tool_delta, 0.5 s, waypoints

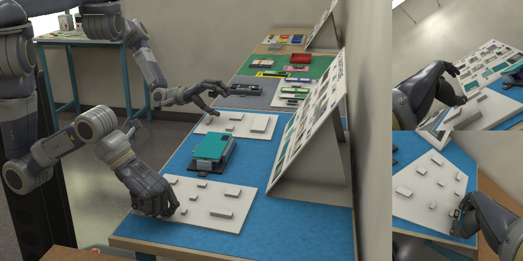R -112 526 738, 0 100 0, 90 0 -43, 19, tips 17 23 106, 17 71 108, 6 44 74, -10 40 66, -21 38 59. L 61 448 1224, 78 41 -47, -35 91 22, 61, tips 15 -9 124, 24 -85 125, 7 -85 125, -10 -40 66, -21 -39 59. Base. Camera 528, -2 40 91, 100 4 0

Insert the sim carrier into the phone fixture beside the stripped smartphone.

R500500503500500500493t500505500i500495500m500500500r500500500l500500500 L500500500500500500501t500500500i500500500m500500500r500500500l500500500 B500500500
